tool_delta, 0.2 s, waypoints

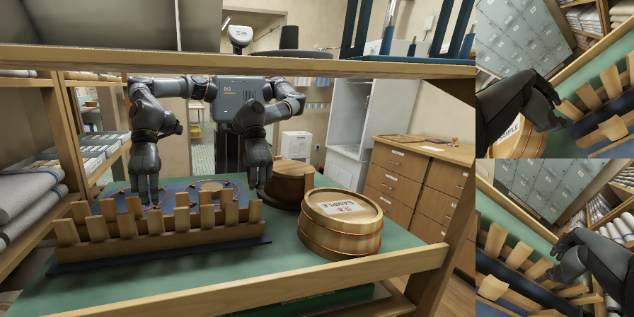R -214 268 492, 0 100 -4, 22 -4 -98, 28, tips 16 24 123, 26 69 124, 6 70 125, -13 40 66. L 49 268 553, 0 100 -4, -21 4 98, 23, tips 15 -8 123, 24 -48 120, 6 -47 117, -13 -40 67. Base. Camera 1227, 0 32 95, 100 -1 0

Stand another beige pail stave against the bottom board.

R500500501500500500501t500500500i500500500m500500500r500500500 L500500501500500500499t500500500i500500499m500500500r500499500 B500500500
